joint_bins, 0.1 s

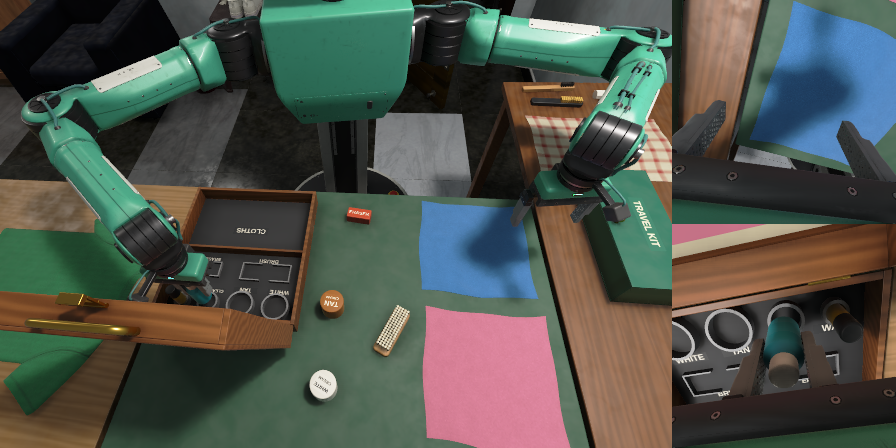R joints 94 56 -95 100 -88 87 -128, 594 -327 90, 0 0 -100, -14 -99 0, 34. L joints 89 70 -79 112 94 -100 41, 512 394 153, -1 0 -100, 0 -100 0, 110. Torso joints 520. Base. Camera 908 -3 767, -56 -3 -83, 3 100 -6

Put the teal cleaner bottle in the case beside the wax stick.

128 128 128 128 128 128 128 68 128 128 128 128 128 128 128 255 128 128 128 128
